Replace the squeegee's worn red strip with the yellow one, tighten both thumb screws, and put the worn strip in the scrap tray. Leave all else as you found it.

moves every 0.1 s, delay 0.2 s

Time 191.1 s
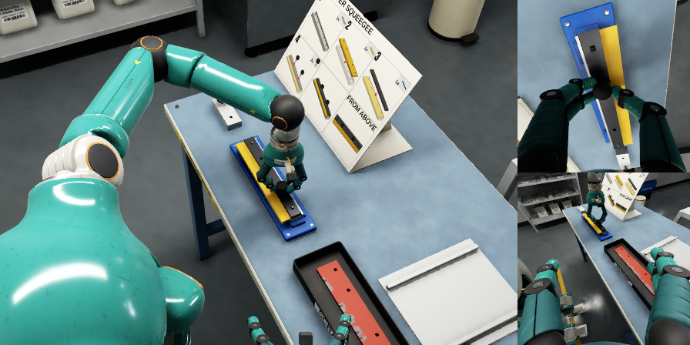C551 R518720349504545589600499496126t500425646i512574647m488574647e495752255 L515763456499600500400499504018t500518646i512482646m488483646e445693481

hold
hold
Lt500494498i500504499m500504499
L500500501500498500500t500499500i500501500m500501500
L500500501500495500500t500502500i500499500m500499500
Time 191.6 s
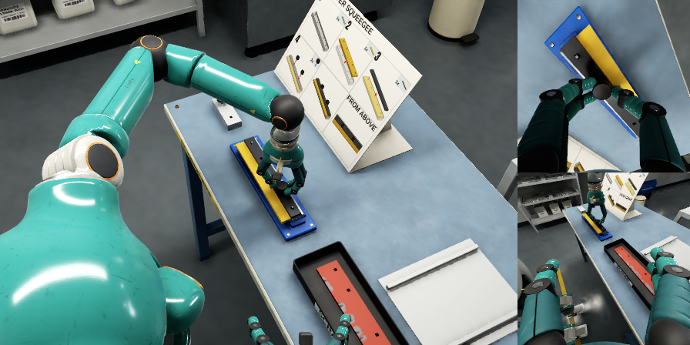C551 R518720349504545589600499496126t500425646i512574647m488574647e495752255 L515763456499600500403500525019t500518646i512481647m488483646e445693481

L500500501500490500500t500503500i500497500m500497500
L500500501501473500500t500504500i500496500m500497500
L500500500501454500500
L500500499500447499500
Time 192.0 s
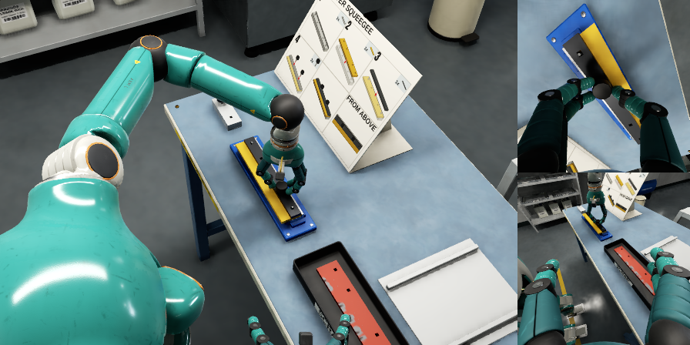C551 R518720350504545589600499496126t500425646i512574647m488574647e495752255 L514763456499600500400499503025t500521646i512478647m488480647e445693481

L500500499500446499500i500501500
L500500499500446500500
L500500499500446500500m500499500
L500500499501445500500
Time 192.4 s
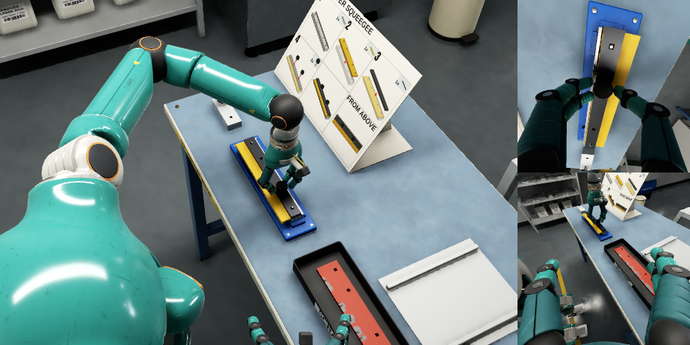C551 R518720349504545589600498496126t500425646i512574647m488574647e495752255 L514763456500600499429499429028t500523646i512477647m488479647e445694481

L500500499501445500500
L500500499501445499500
L501500500500445499500
L501500500500446499500
